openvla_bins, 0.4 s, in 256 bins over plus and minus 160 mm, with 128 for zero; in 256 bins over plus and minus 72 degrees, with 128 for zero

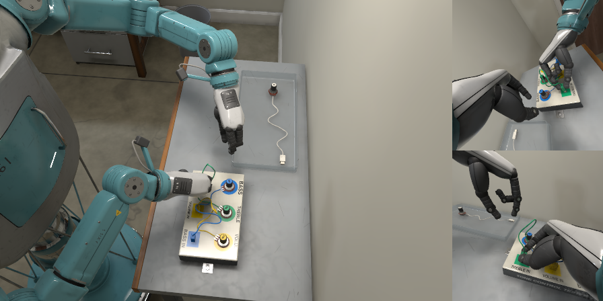R -59 69 891, 15 2 99, 98 16 -15, 0, tips 15 36 124, 17 54 126, 6 45 63. L 5 -16 880, -1 69 73, -38 -67 63, 13, tips 15 -28 124, 15 -67 126, 6 -43 74. Base. Camera 839, 0 -56 -83

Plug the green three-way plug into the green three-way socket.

127 131 132 128 128 128 0 128 128 128 128 128 128 128 128 128 122 127 129 126 127 128 33 128 128 128 128 128 128 128 128 128 128 128 128
